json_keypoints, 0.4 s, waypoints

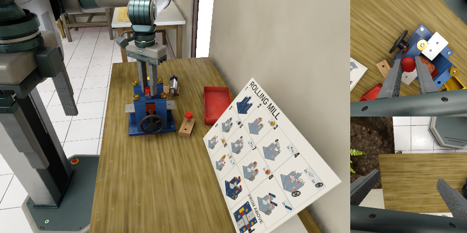R 368 -477 1139, 0 0 -100, 0 100 0, 128. L 489 -97 998, 0 0 -100, -84 54 0, 29. Base. Camera 593 -789 1424, -1 79 -62, 100 2 0
{"right": {"points": [368.6, -477.4, 1258.7, 368.4, -551.1, 1138.6, 368.2, -403.1, 1138.9]}, "left": {"points": [489.1, -97.3, 1117.7, 469.0, -83.6, 997.7, 509.8, -110.0, 997.7]}, "base": [0.0, 0.0, 0.000]}

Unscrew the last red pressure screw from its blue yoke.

{"right": {"points": [368.5, -477.4, 1258.8, 368.4, -551.1, 1138.6, 368.1, -403.1, 1139.0]}, "left": {"points": [489.0, -98.1, 1117.7, 470.6, -86.1, 997.7, 507.8, -108.8, 997.7]}}
